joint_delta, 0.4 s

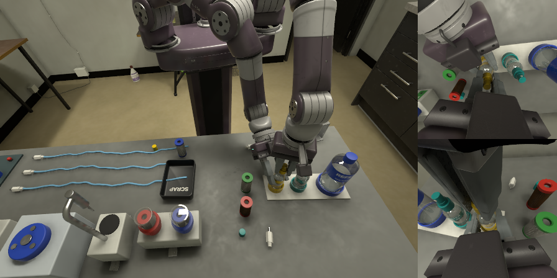R joints -42 61 41 64 44 -46 -13, 534 86 55, 83 8 -55, 11 -99 2, 34. L joints -11 52 24 65 2 39 161, 535 90 112, 0 -2 -100, 48 88 -2, 21. Torso joints 799. Base. Camera 793 -141 596, -66 7 -75, 19 98 -7

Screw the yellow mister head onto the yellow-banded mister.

R500500502500498495505490 L500514494486493503506479 B500500500
